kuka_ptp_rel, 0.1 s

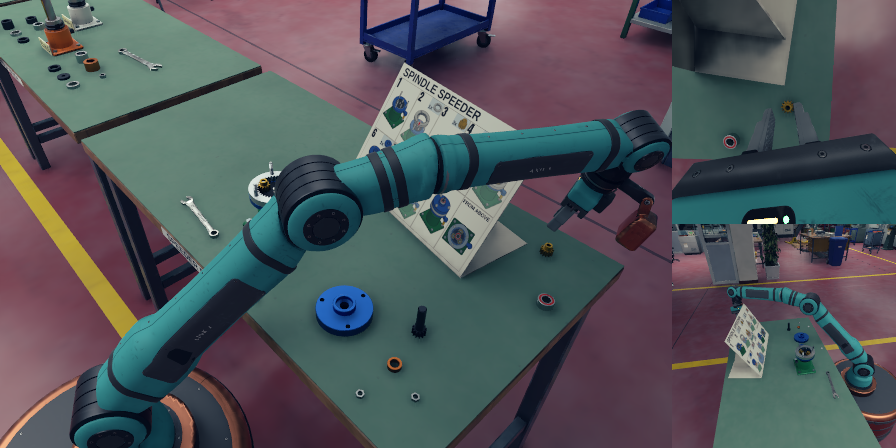R joints 21 40 52 15 100 52, 939 -286 96, -10 31 -95, 95 30 -1, 28. Camera 118 -678 789, 43 61 -66, 82 -58 -1

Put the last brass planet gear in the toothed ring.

PTP_REL {A1 0.00, A2 0.04, A3 0.66, A4 -0.02, A5 -0.67, A6 -0.18}
